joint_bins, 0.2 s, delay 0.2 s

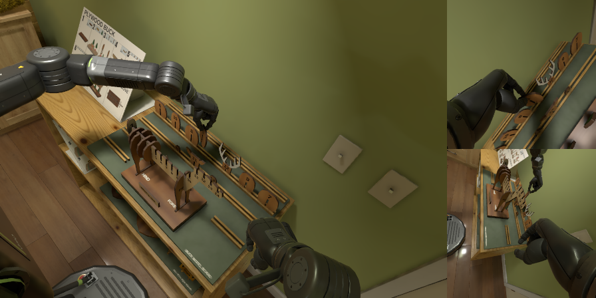R joints 90 85 -73 110 114 -74 -30, 376 -352 1155, 0 0 -100, 57 82 0, 5, tips 15 33 124, 16 61 126, 6 44 74, -10 40 66, -21 39 60. L joints 84 20 -81 73 63 -62 33, 615 26 1061, 1 -2 -100, -91 40 -1, 0, tips 15 -39 124, 16 -56 125, 6 -45 65, -10 -43 57, -21 -41 52. Torso joints 379. Base. Camera 145 -382 1703, 54 36 -76, 68 -72 14

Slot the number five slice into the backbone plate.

128 128 128 128 128 128 128 14 128 128 128 128 128 128 128 128 128 128 128 128 128 128 128 132 138 136 140 151 124 98 0 128 128 128 128 128 128 128 128 128 128 128 128 128 128 128 128 128 128 128
